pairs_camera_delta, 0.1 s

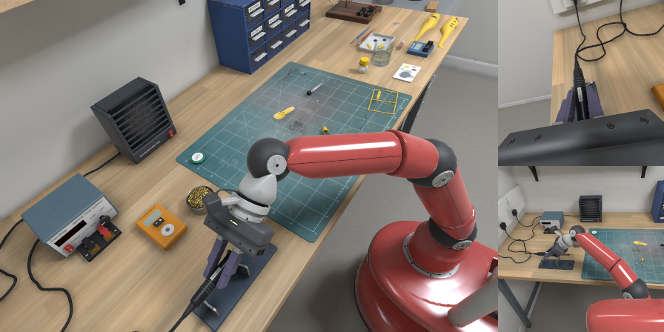R -57 193 510, -41 91 10, -78 -41 47, 21. Camera 587, -11 -65 -75

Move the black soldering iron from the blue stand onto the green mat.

position x=-2 y=-7 z=+7 rotation rx=-0.1 ry=-0.2 rz=+0.1 grip=-21
